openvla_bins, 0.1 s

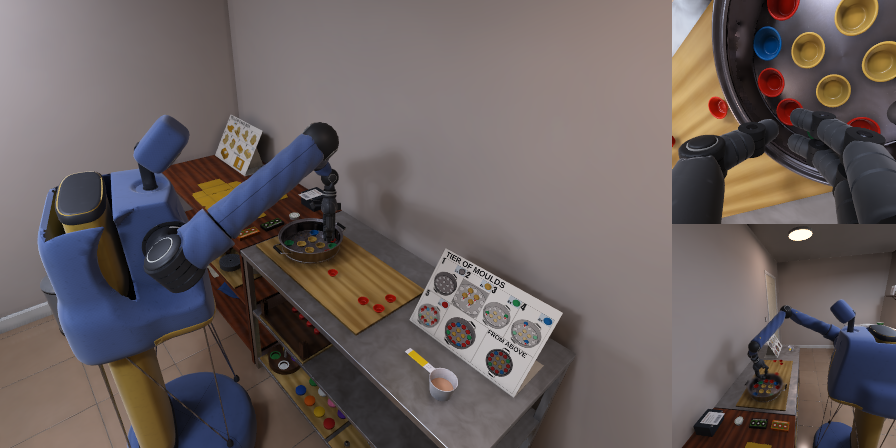R -31 57 1803, -2 98 22, -3 -22 98, 10, tips 0 -17 176, 15 16 178, -15 15 178. Base. Camera 1093, 2 -85 -52

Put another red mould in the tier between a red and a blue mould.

128 123 122 130 117 121 18 128 128 128 128 128 128 128 128 128 128 128 128
